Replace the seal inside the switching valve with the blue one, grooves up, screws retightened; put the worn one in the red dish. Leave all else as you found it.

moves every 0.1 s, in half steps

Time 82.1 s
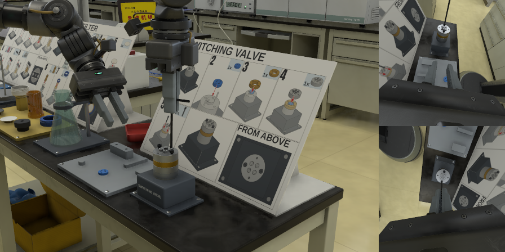C519 R493561452499600500544500590003e480461398 L464577484547562438421500439024e370523526

R501502498500614500500
R500502500500618500500
R500500500500616500500
R500500500500618500500
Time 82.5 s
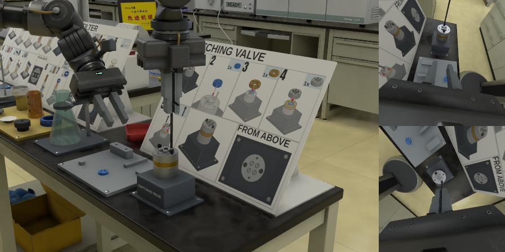C519 R493561452500600501596500528003e483467396 L464577484547562438421500439024e370523526

R500500497500618500500e502516497
R498500499499618502500 Le500498500
R500498500499618502500
R500498500500618500500e501514498
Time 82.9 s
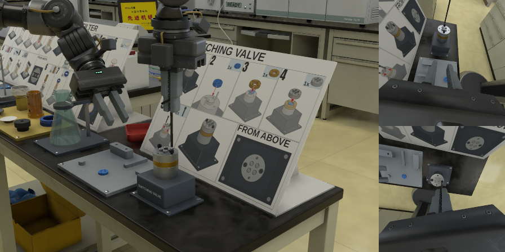C519 R493561452499600500585501447003e484470395 L464577485548562438421500439024e370523526

R500504497498618499500e499506502
R500498500500616500500
R500498500500616500500e501502498
R500498500500618500500e500494500
